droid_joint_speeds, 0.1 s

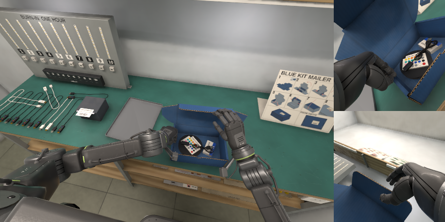R joints -10 25 -18 120 -18 13 39, 465 -84 1063, 79 55 -27, 21 17 96, 32, tips 12 17 104, 17 63 105, 4 62 105, -10 62 102, -23 64 92. L joints 28 37 -65 119 6 -67 60, 443 56 894, 12 -10 -99, -96 26 -14, 0, tips 11 -37 100, 20 -42 106, 2 -42 105, -11 -43 102, -23 -45 92. Torso joints 811. Base. Head 12 50. Camera 127 16 1477, 63 13 -77, 21 -98 0

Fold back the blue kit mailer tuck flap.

[0.06, 0.86, 0.17, -0.04, 0.57, -0.22, 0.66, 0.59, 0.000, 0.000, 0.000, 0.000, 0.000, 0.000, 0.000, 0.000, 0.000, 0.000, 0.012, 0.000, 0.000, 0.000, 0.000, -0.02, 0.25, 0.23, 0.25, 0.23, 0.05, 0.11, 0.88, 0.006, 0.013, 0.004, -0.003, -0.028, 0.006, 0.001, -0.012, -0.003, 0.000, -0.012, 0.000, 0.000, -0.011, 0.000, 0.001, 0.000, 0.000, 0.00, 0.00, 0.00]
